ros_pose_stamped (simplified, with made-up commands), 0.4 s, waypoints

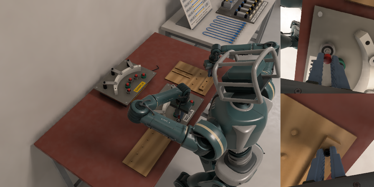R 400 -383 29, 0 0 -100, -58 -82 0, 12. L 305 57 70, 0 1 -100, 98 20 0, 15. Base. Camera -215 813 1239, 51 -45 -74, -69 -72 -3
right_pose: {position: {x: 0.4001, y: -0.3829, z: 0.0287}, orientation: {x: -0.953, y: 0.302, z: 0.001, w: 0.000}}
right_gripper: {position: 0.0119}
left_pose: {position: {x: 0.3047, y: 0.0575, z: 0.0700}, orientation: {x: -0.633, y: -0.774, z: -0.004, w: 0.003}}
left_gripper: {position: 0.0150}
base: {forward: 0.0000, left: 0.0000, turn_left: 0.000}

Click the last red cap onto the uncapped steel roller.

right_pose: {position: {x: 0.4000, y: -0.3829, z: 0.0289}, orientation: {x: -0.953, y: 0.303, z: 0.000, w: 0.001}}
right_gripper: {position: 0.0000}
left_pose: {position: {x: 0.3052, y: 0.0584, z: 0.0618}, orientation: {x: -0.633, y: -0.774, z: -0.003, w: 0.002}}
left_gripper: {position: 0.0000}
base: {forward: 0.0001, left: 0.0001, turn_left: 0.000}
